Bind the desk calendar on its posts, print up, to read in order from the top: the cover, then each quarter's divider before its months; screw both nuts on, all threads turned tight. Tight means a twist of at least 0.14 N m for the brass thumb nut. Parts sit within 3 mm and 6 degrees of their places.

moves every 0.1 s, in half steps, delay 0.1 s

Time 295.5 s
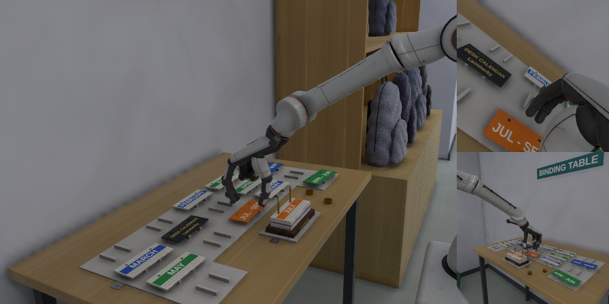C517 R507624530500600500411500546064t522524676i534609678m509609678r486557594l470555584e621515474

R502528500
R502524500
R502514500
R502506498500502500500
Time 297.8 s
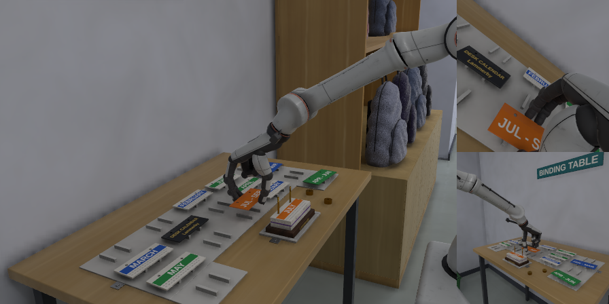C517 R508620529499600500412500547054t521528677i534603678m509603678r486558584l470558576e623515473

R551432469
R565452460500502498500r499501497l500501497
R574480453
R574504453500502498500r500502498
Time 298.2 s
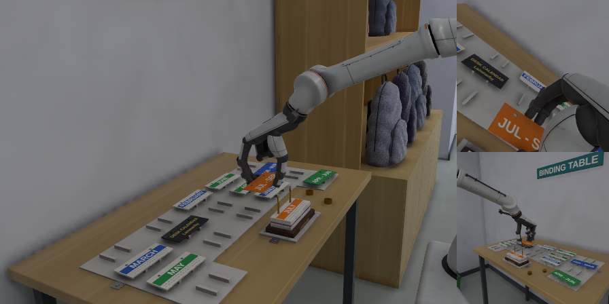C517 R520606523499600501412499548054t521528677i534603678m509603678r486559581l469559573e637513465

R567514460
R553514469498502498500
R539510479
R523506486
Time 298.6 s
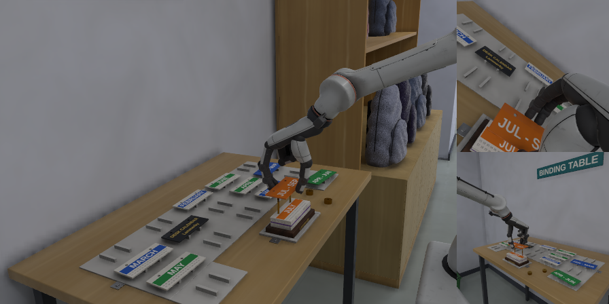C517 R533609515499600501413499550054t521528677i534603678m509603678r486560579l469559572e652514457

R511502494
hold
hold
hold
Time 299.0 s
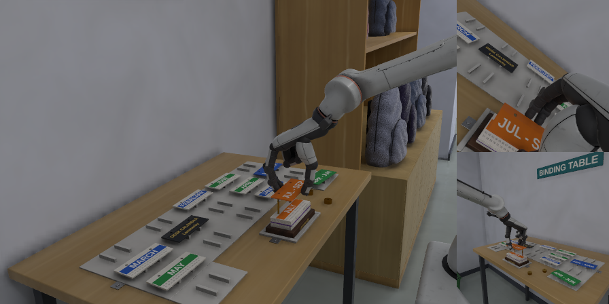C517 R535609514500600501413500550054t521528677i534603678m509603678r486560579l469559572e655514456

R500502500
R498502502498502500500
R498504502
R500508502498500500500
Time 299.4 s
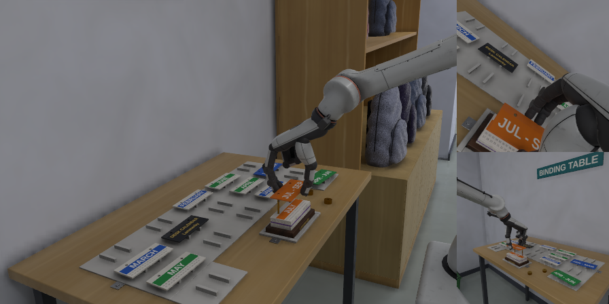C517 R535610514501600500414500550054t521528677i534603678m509603678r486560579l469559572e654514456

R502510500
R502510500
R500508500
R500510500
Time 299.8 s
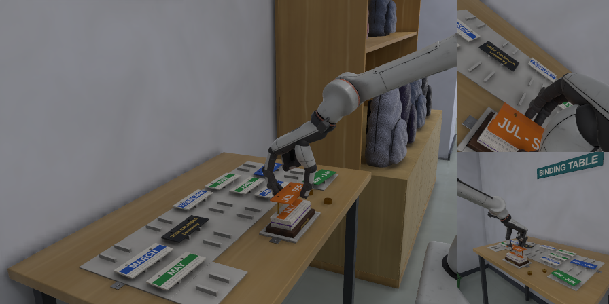C517 R535612514501600499413501550054t521528677i534603678m509603678r486560579l469559572e653514457

R502506500
R502502500
hold
hold
R500504500
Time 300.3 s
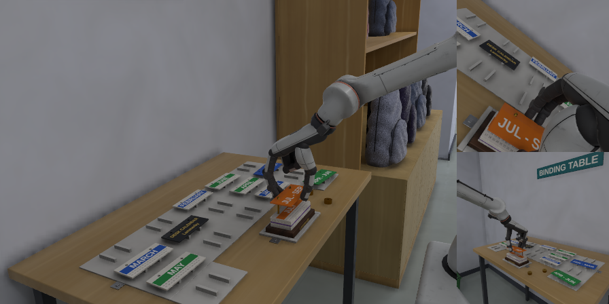C517 R535613514501600499413501550054t522528677i534603678m509603678r486560579l469559572e652514457

R502512500
R502522500
R502526500
R502526500
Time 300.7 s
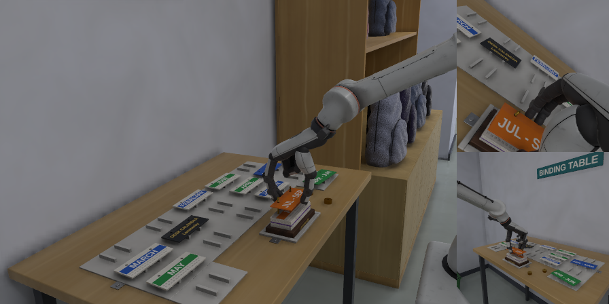C517 R535617514501600499413501550054t522528677i534603678m509603678r486560579l469559572e651514458

R502524500
R500520500
R500516500
R502510500502500500500
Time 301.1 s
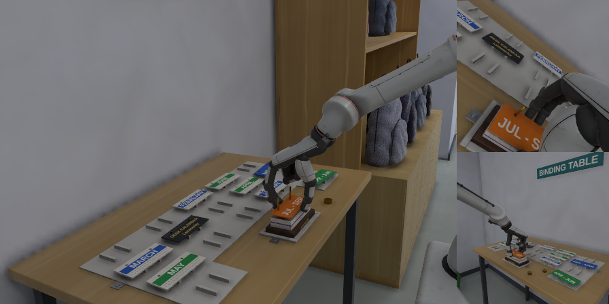C517 R535622514501600499413501550054t522528677i534603678m509603678r486560579l469559572e649513459

R502504500
hold
R500500500
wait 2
Rt501506499i500497500m499498500
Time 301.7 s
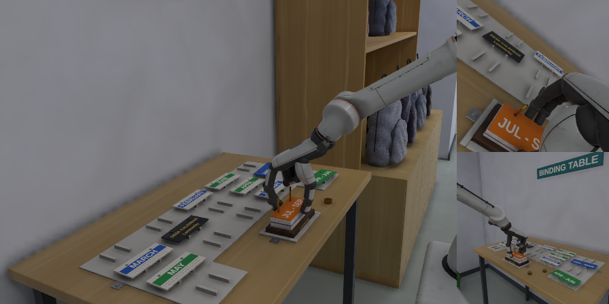C517 R535623514501600500413501550054t522528677i534603678m509603678r486560579l469559572e649513459

R502502500t500502500i500499500m500499500
R502500500t500499500i500501500m500501500
R502496500t500498500i500501500
R500486500t500498500i500502500m500502500
R500472502t500498500i500503500m500503500
R500446500t500497500i500503500m500504500
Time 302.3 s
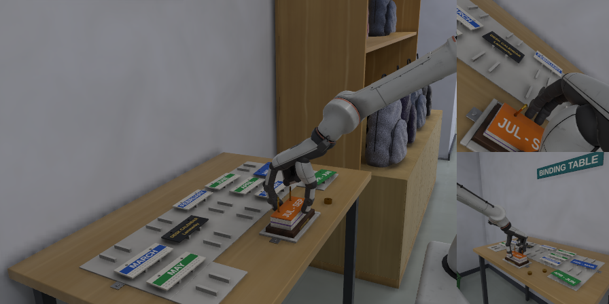C517 R535622514501600500413501550058t521526677i534604678m509605678r486560579l469559572e649513459

R499426504t500498500i500503500r500497504l500499502
R487422526t500499500r500497509l501497508
R472438550r500498507l501498506
R458464571l501497506
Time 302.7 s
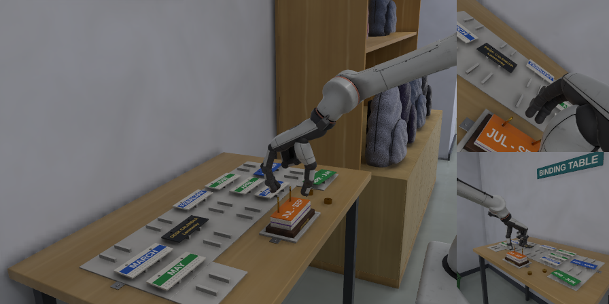C517 R534608516500600501413500550063t521523677i534608678m509608678r486558583l469558575e652514457

R451488586r500500503l501498504
R450502592l501498504
R450506592r500500503l501500503
R450510590502502502500r500500503
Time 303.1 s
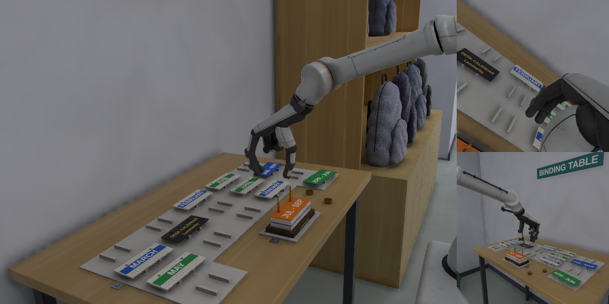C517 R523604533502600499413502550064t521523677i534608678m509609678r486557589l470554582e637513466

R450512590r500500503l500501502
R450514590r500500503
R452516591
R452516589
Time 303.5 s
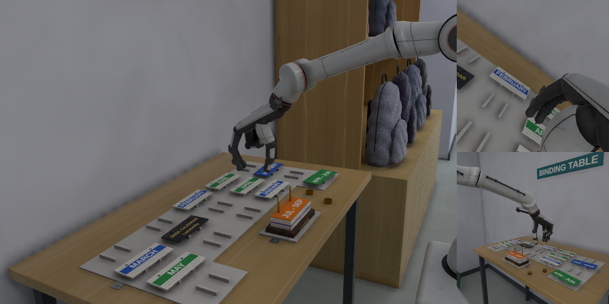C517 R511606552502600499414502550064t521523677i534608678m509609678r486557593l470555584e621516479

R450516588
R450516590
R452518589
R453524587
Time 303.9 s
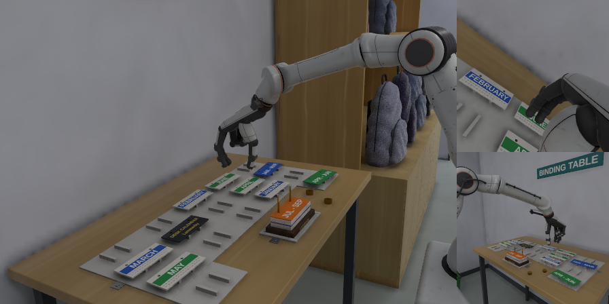C517 R500610572502600499414502550064t521523677i534608678m509609678r486557594l470555584e606524493

R456534579
R466544563
R476546542503502505500
R488538522
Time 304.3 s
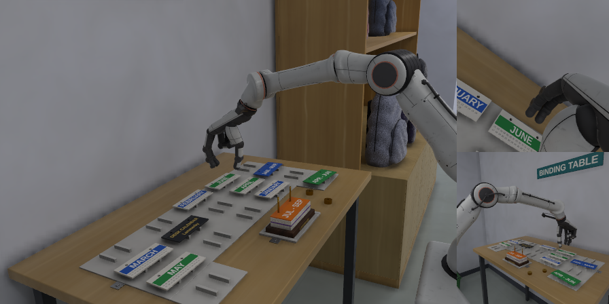C517 R490618588502600499414502550064t521523677i534608678m509609678r486557594l470555585e595537506

R497526507
R500512500
hold
hold
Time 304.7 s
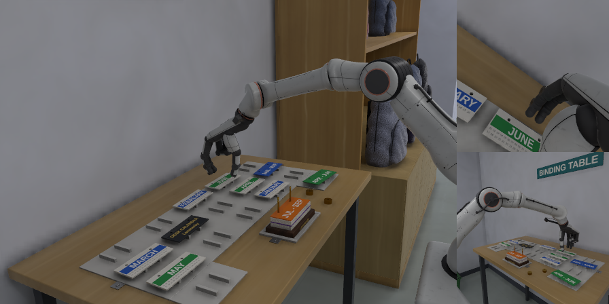C517 R488624591500600500414500551064t521523677i534608678m509609678r486557594l470555585e593540508

hold
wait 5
R503506496
R503516496
R502526498
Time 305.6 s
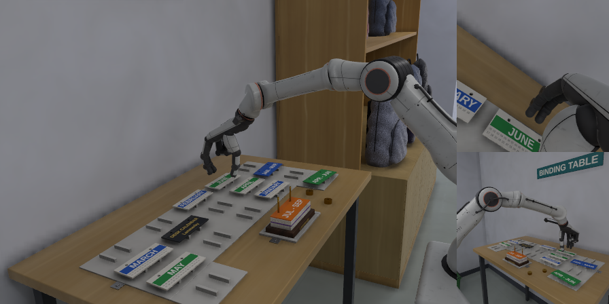C517 R488624591500600500414500551064t521523677i534608678m509609678r486557594l470555585e593540508

R502530498
R502524498
R500514498
R500506498
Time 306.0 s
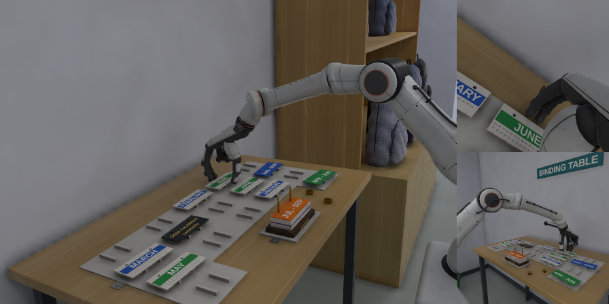C517 R488630591500600500414500551064t521523677i534608678m509609678r486557594l470555585e592541509

hold
hold
hold
R502498500t500505500i500494500m500495500
hold
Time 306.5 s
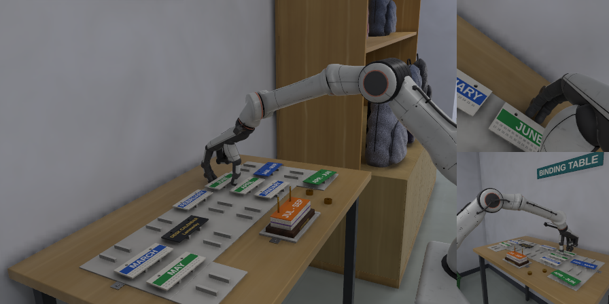C517 R488631591500600500414500551064t521524677i534608678m509609678r486557594l470555585e592541509

Rt500505500i500494500m500495500
Rt500499500i499499500m500495500
Rt500501500i499498500m500499500
Rt500505499i499497499m500499499r500500499l500500499
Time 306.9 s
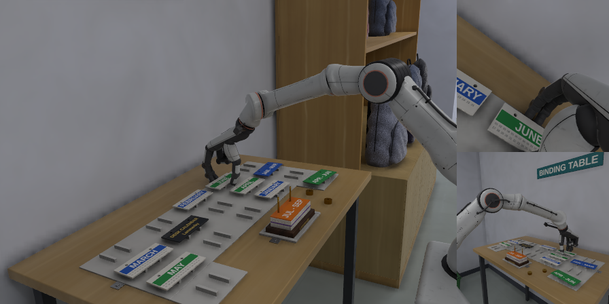C517 R488631591500600500414500551056t521526677i534603678m509603678r486557594l470555585e592541509

Rt501510499i500495499m500499499r500500496l501500496
Ri500496499m500498499l501501496
R502490498m500497499r500500496l501501496
R502478498500498500500i499495499r500500496l501501496
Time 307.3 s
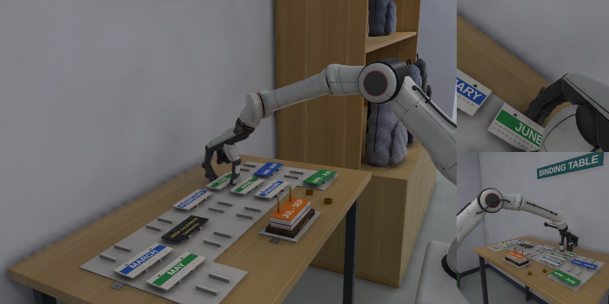C517 R488631591500600500414500551054t521528677i534603678m509603678r486557590l470556581e592541509

R503458493r500500496
R509440483r500501496l500501497
R522434461r500501496l500501497
R539446436
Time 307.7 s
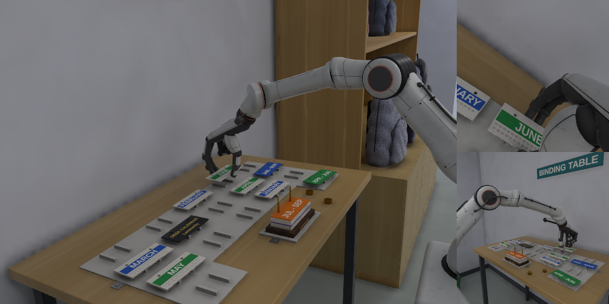C517 R489622589500600500414500550054t521528677i533603678m509603677r486558585l470557577e594538507

R546464417r499501496l500501497
R550472412
R552476408
R552476410r500502498l500501498
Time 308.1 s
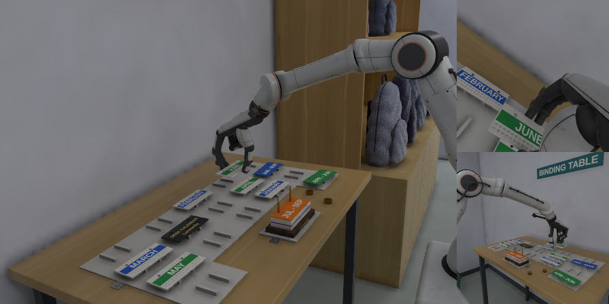C517 R500614572499600501414499551054t521528677i533603678m509603677r486558581l469558574e605525494

R552476410
R552476410
R552476410
R552476412
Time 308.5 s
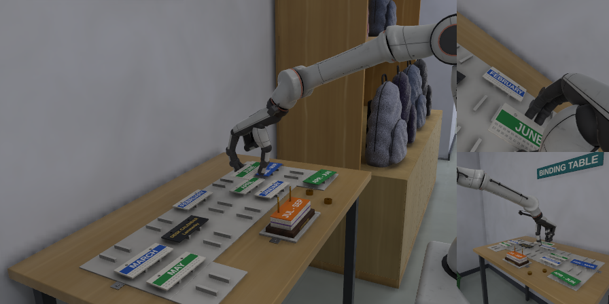C517 R511609552499600501414498550054t521528677i533603678m509603677r486560580l469559572e620516479

R552480408
R552490410499498496500
R552502408
R552512410
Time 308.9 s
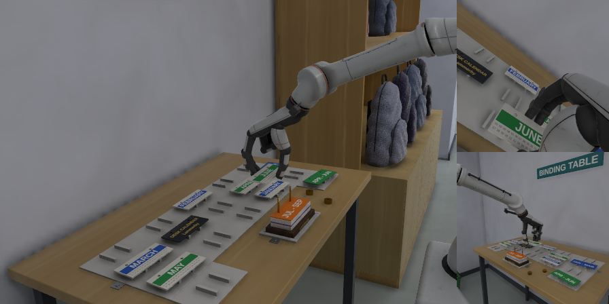C517 R523606533499600502413499550054t521528677i533603678m509603677r486560580l469559572e636513466

R548514420
R542514431
R530510449
R519508467
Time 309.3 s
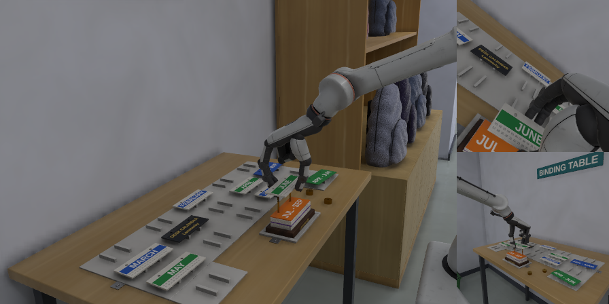C517 R533608517499600502413499550054t521528677i533603678m509603677r486560580l469559572e651514458

R510504481
hold
hold
hold
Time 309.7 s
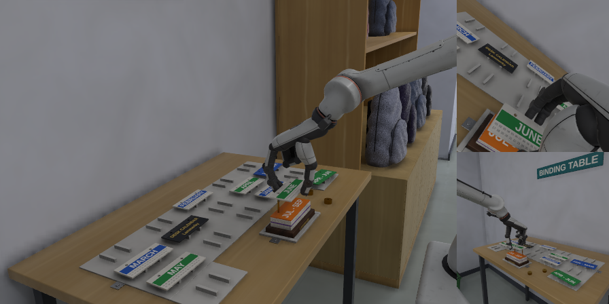C517 R535609514500600501413500550054t521528677i533603678m509603677r486560580l469559572e654514456

hold
hold
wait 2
R502502502498500500500
R501504504496502499500
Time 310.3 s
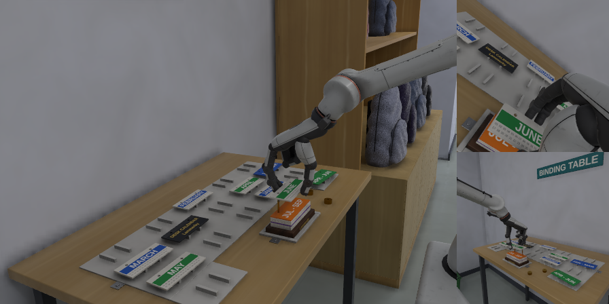C517 R535609514501600501413500550054t521528677i533603678m509603677r486560580l469559572e654514456

R499504504
R500506502
R502508500
R502510500
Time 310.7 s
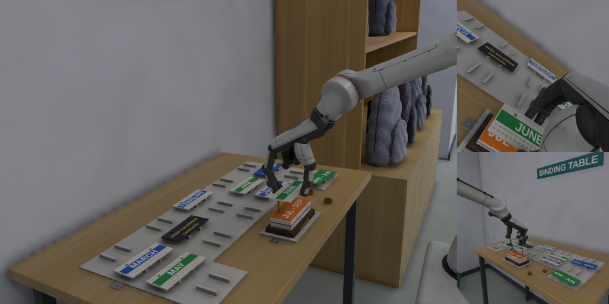C517 R535611514501600499414501550054t521528677i533603678m509603677r486560580l469559572e653514457

R500510500
R500510500
R502506500
R502502500
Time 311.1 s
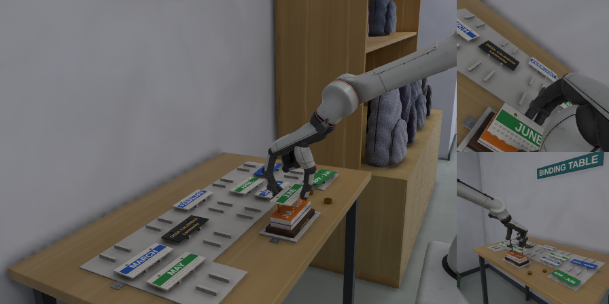C517 R535613514501600499414501551054t521527677i533602678m509603677r486560580l469559572e652514457

hold
hold
R500506500
R500516500500500502500
R500526500
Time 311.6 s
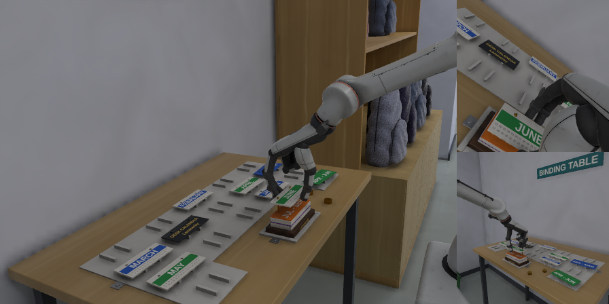C517 R535614514501600499414501551054t521527677i533602678m509603677r486560580l469559572e652514457

R502530500
R500530500i500498500r499501499
R500520502t500507499i500498500m500497500
R500514500
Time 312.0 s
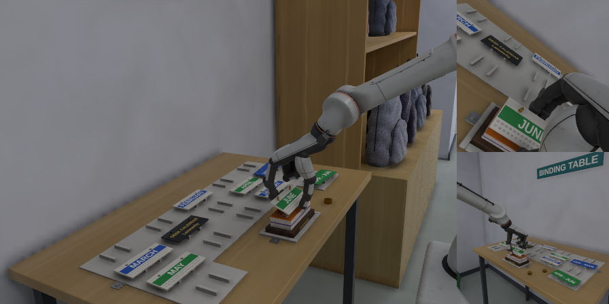C517 R535620514500600499414501550047t522531676i533598677m509601677r486560579l469559572e650514458

R500508500t500505499i500497500r500501500
R502508500t500506499
R500500500500500500500t500507499
hold
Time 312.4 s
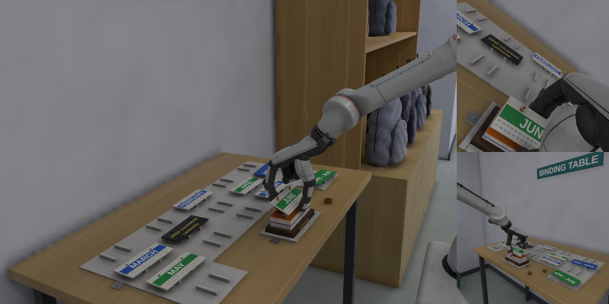C517 R534621514500600499414500550045t522532676i533597677m509599676r486561579l469559572e649513459

Ri500498500m500498500
Rm500498500
hold
R500500500i500498500m500497500
Rt500508499
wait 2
Rt500506499
Rt500502500i500499500m500499500
Rt500499500i500501500m500501500
Rt500499500i500502500m500502500
Rt500498500i500503500m500503500
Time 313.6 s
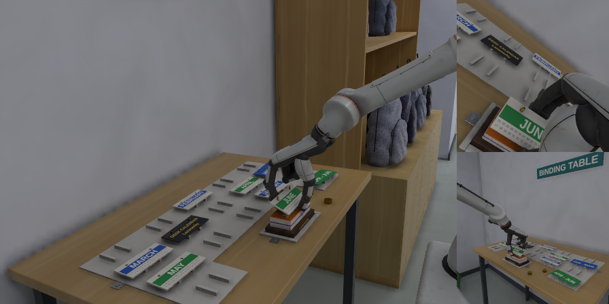C517 R534621514499600499414500551044t521531677i533595678m509597677r486561579l469559572e650514458

Rt500498500i500503500m500503500
Rt500494500i500508500m500507500r500499502l500499502
Rt500488500i500514500m500512501
Rt500487500i500513500m500512501r501497508l500499506
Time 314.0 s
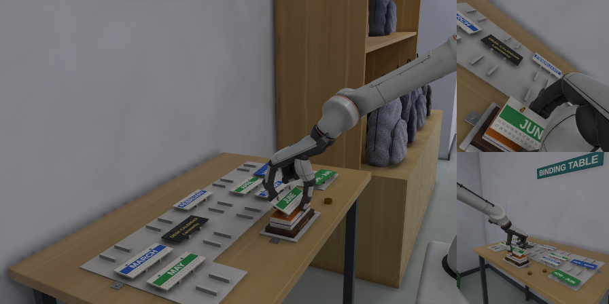C517 R534621514500600499414500550051t521528677i533600678m509601677r486561580l469559572e649513459

Rt500494500r500498505l502496506
Rt501500500r500498509l501498508
Rt500503500r499499507
Rt500502500r500499506l501500505
